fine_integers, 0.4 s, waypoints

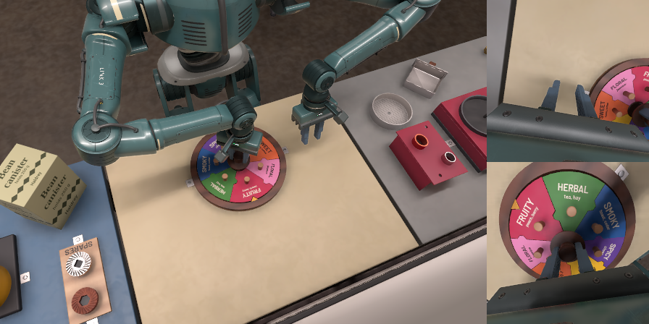R 342 -32 58, 0 0 -100, -64 -77 0, 29. L 369 179 81, 22 1 -98, 5 -100 0, 31. Base. Camera 753 -209 871, -42 20 -88, 38 93 3
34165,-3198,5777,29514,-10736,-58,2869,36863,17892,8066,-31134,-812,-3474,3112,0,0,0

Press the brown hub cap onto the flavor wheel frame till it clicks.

34161,-3194,5319,29526,-10726,-60,0,36855,17903,8063,-31136,-815,-3473,3112,1,0,0
